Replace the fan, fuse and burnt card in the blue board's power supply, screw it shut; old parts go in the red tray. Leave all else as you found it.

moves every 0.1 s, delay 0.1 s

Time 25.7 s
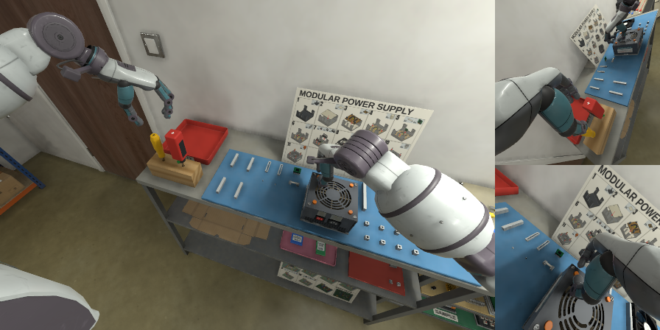C548 R562647362500600500517500599009t524537633i526579635m509555593e633617252 L430600382500600500414500449058t522482653i530403654m506403654e337564284 E514548

R500501500
Rt500502500i500498500
Rt500505500i500495500
hold
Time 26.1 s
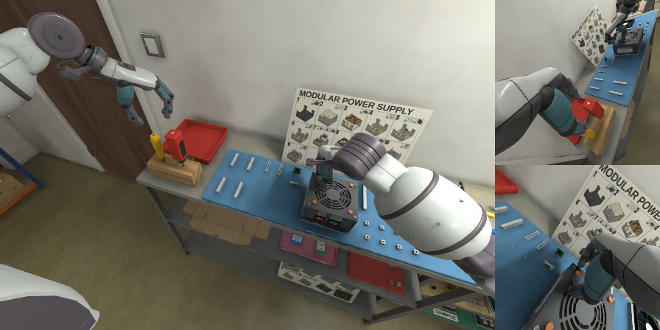C548 R562647362500600500517500599008t524538633i526579635m509555593e633617252 L430600382500600500414500449058t522482653i530403654m506403654e337564284 E514548

Ri501495500
Rt500502500i501495500
Rt500502500i501495500
Rt500503500i500495500
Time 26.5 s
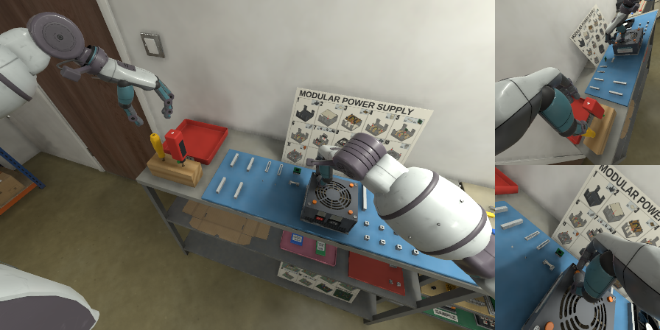C548 R562647362500600500517500599000t524543633i527572636m509555593e633617252 L430600382500600500414500449058t522482653i530403654m506403654e337564284 E514548

Rt500504500i500495500
Rt500501500i500500499
Rt501504497i501495497m500500499
Rt501509495i502490494m500499496
Rt502513493i503486492
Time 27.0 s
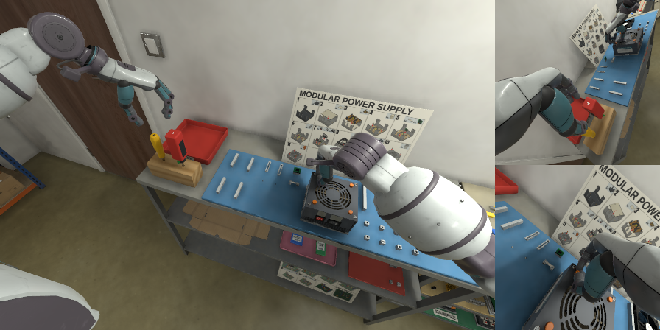C548 R562647362500600500517500599000t524544633i527570636m509555592e633617252 L430600382500600500414500449058t522482653i530403654m506403654e337564284 E514548

R500500499m500500496
R500499499t502514493m500500496
R499497499m500500496
R499495500m500500496
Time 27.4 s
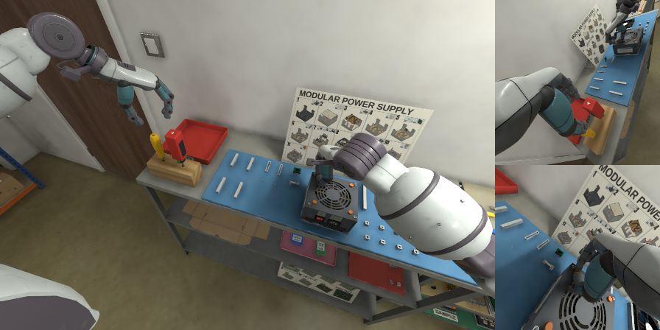C548 R562647362500600500517500599000t524544633i529569636m509554587e633617252 L430600382500600500414500449058t522482653i530403654m506403654e337564284 E514548

R499494500
R499496500m500500496
R500503499t501510495i500489494m500500498
Rt501504498i500496498m500500501
